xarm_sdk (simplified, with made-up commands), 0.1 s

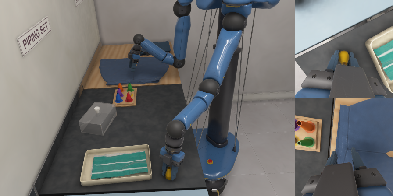R 378 -419 916, 25 -17 -95, -21 -97 12, 46. L 663 469 818, 23 10 -97, 40 -92 0, 33. Base. Camera 1080 1098 1692, -40 -75 -53, -86 51 -6
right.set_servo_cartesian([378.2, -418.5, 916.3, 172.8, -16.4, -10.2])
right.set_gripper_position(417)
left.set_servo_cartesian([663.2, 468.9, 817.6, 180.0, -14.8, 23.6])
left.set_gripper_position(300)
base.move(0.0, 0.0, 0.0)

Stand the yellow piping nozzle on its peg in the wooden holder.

right.set_servo_cartesian([378.1, -418.6, 916.3, 172.8, -16.4, -10.2])
left.set_servo_cartesian([662.7, 468.8, 823.0, 180.0, -14.9, 23.6])
left.set_gripper_position(249)
base.move(0.0, 0.1, 0.0)
